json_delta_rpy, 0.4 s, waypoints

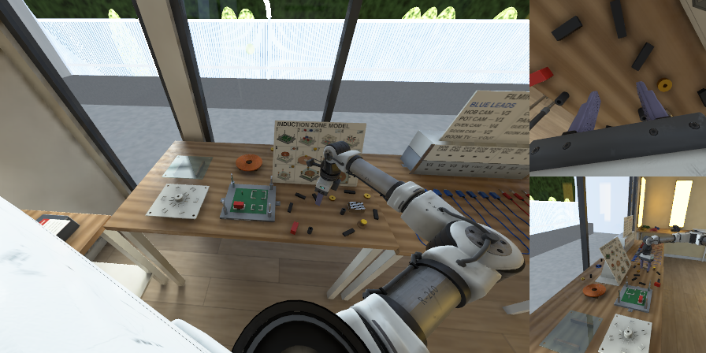R 773 34 79, 0 1 -100, 99 -14 -1, 56. Base. Camera 245 36 635, 66 32 -68, 44 -90 0

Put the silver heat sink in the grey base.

{"arm": {"position": {"x": 70.3, "y": -145.3, "z": -11.2}, "rotation": {"roll": -0.1, "pitch": 0.1, "yaw": 28.7}}}
